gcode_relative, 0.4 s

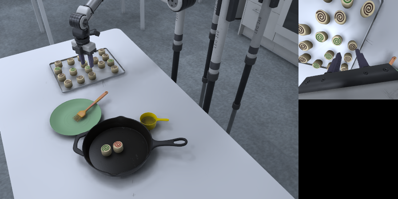R 655 -175 841, 0 1 -100, -50 86 1, 44. Base. Camera 921 905 1590, -37 -63 -68, -87 50 0

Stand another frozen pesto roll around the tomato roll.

G91 G1 X-8.3 Y-36.7 Z-21.6 A0.2 B-0.2 C3.9 S43.9
